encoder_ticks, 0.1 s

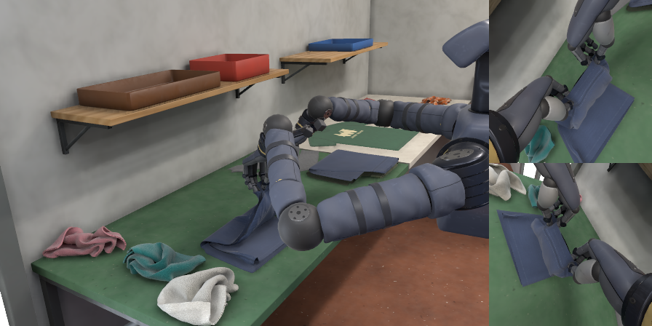R joints 86 29 -75 100 65 -74 40, 565 -19 160, 0 0 -100, 85 52 1, 0, tips 15 55 117, 23 58 126, 3 57 125, -13 52 122, -28 52 109. L joints 72 36 -56 102 63 -82 24, 575 103 160, 1 1 -100, -84 54 0, 0, tips 14 -53 118, 22 -61 127, 2 -58 126, -13 -50 122, -27 -52 109. Torso joints 604. Base. Camera 3 1172 647, 48 -82 -32, -87 -49 -5
3021,2374,1192,3188,2787,1206,2504,0,15,55,117,23,58,126,3,57,125,-13,52,122,-28,52,109,2868,2454,1409,3207,2768,1120,2323,0,14,-53,118,22,-61,127,2,-58,126,-13,-50,122,-27,-52,109,604,0,0,2048

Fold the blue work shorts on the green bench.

3022,2374,1193,3189,2788,1205,2504,0,20,77,102,19,32,113,5,45,119,-12,51,121,-27,53,109,2867,2456,1411,3208,2771,1121,2323,0,21,-78,101,19,-32,113,5,-42,118,-12,-50,122,-27,-52,109,605,0,0,2048
